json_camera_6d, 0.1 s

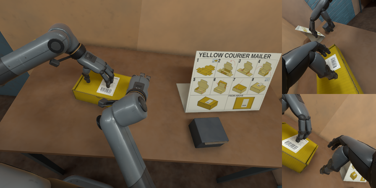R -22 -9 618, -3 27 96, 25 -93 27, 79, tips 16 -1 124, 28 94 125, 6 95 125, -17 94 121. L -183 -53 666, -6 59 80, -99 -15 3, 73, tips 17 -2 124, 28 -92 125, 6 -91 125, -17 -91 121. Base. Camera 654, 11 -59 -80
{"right": {"position": [-0.022, -0.009, 0.618], "rotation": [-0.969, -0.244, 0.039, 0.246, -0.931, 0.272], "gripper": 0.079, "thumb": [0.016, -0.001, 0.124], "index": [0.028, 0.094, 0.125], "middle": [0.006, 0.095, 0.125], "ring": [-0.017, 0.094, 0.121]}, "left": {"position": [-0.183, -0.053, 0.666], "rotation": [-0.141, 0.792, -0.594, -0.988, -0.152, 0.033], "gripper": 0.073, "thumb": [0.017, -0.002, 0.124], "index": [0.028, -0.092, 0.125], "middle": [0.006, -0.091, 0.125], "ring": [-0.017, -0.091, 0.121]}, "base": [0.000, 0.000, 0.000]}

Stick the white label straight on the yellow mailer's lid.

{"right": {"position": [-0.022, -0.009, 0.617], "rotation": [-0.969, -0.244, 0.040, 0.245, -0.931, 0.271], "gripper": 0.079, "thumb": [0.017, -0.001, 0.124], "index": [0.028, 0.094, 0.125], "middle": [0.006, 0.095, 0.125], "ring": [-0.016, 0.095, 0.121]}, "left": {"position": [-0.221, -0.070, 0.647], "rotation": [-0.029, 0.807, -0.590, -0.997, -0.062, -0.036], "gripper": 0.087, "thumb": [0.017, 0.005, 0.124], "index": [0.028, -0.099, 0.125], "middle": [0.006, -0.099, 0.125], "ring": [-0.017, -0.099, 0.121]}, "base": [0.000, 0.000, 0.000]}
